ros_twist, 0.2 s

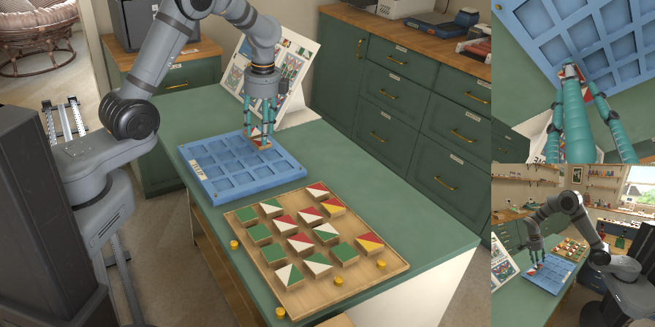R 532 -253 63, 1 0 -100, -88 48 -1, 61. Base. Camera -411 -568 671, 76 29 -58, 36 -93 0

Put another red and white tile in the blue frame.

twist: {linear: {x: -0.094, y: -0.081, z: 0.029}, angular: {x: -0.03, y: 0.03, z: -0.41}}
gripper: {position: 0.061}
cmd_vel: {linear: {x: 0.000, y: 0.000}, angular: {z: 0.00}}
